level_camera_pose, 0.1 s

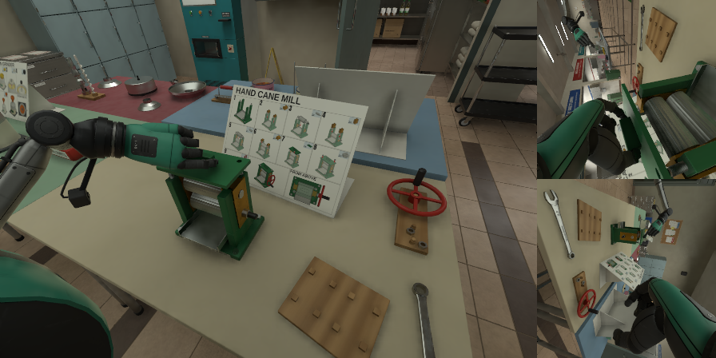R 449 225 155, 20 58 79, -97 -1 25, 26, tips 15 19 124, 15 76 125, 6 43 74, -10 40 66, -21 39 60. L -165 270 409, 34 56 76, -92 2 40, 31, tips 17 -21 124, 18 -89 124, 6 -45 63, -10 -43 56, -22 -42 51. Base. Head 26 33. Camera 1306, -3 64 77, 100 5 0
R612556289520558579403499525026t500500500i500500500m500500500r500500500l500500500 L459568352534556576408502540031t500500500i500500500m500500500r500500500l500500500 B500500500 E500500

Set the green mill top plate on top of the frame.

R612556288520558579403499525026 L458567352534555576408502539016t502456481i505562477l501501501
